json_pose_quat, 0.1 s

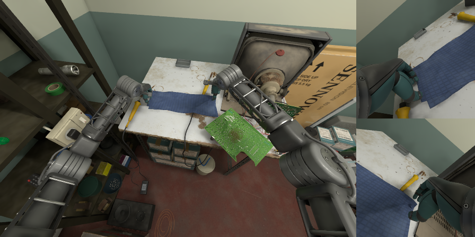R 764 -114 817, -1 -1 -100, 100 -3 -1, 37, tips 15 21 124, 21 72 125, 4 73 125, -12 73 122. L 722 252 776, 6 0 -100, -100 0 -6, 30, tips 15 -25 125, 21 -69 126, 4 -70 126, -13 -70 121. Base. Head 8 55. Camera 231 10 1320, 57 8 -82, 14 -99 0
{"right": {"position": [0.764, -0.114, 0.817], "rotation": [0.001, -0.717, -0.698, 0.005], "gripper": 0.037, "thumb": [0.015, 0.021, 0.124], "index": [0.021, 0.072, 0.125], "middle": [0.004, 0.073, 0.125], "ring": [-0.012, 0.073, 0.122]}, "left": {"position": [0.722, 0.252, 0.776], "rotation": [0.021, -0.707, 0.707, -0.020], "gripper": 0.030, "thumb": [0.015, -0.025, 0.125], "index": [0.021, -0.069, 0.126], "middle": [0.004, -0.070, 0.126], "ring": [-0.013, -0.070, 0.121]}, "base": [0.000, 0.000, 0.000], "head": [0.140, 0.960]}

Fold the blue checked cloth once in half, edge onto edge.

{"right": {"gripper": 0.036, "middle": [0.004, 0.072, 0.125], "ring": [-0.013, 0.073, 0.122]}, "left": {"position": [0.723, 0.253, 0.767], "thumb": [0.015, -0.024, 0.124], "index": [0.021, -0.070, 0.126]}, "head": [0.141, 0.960]}
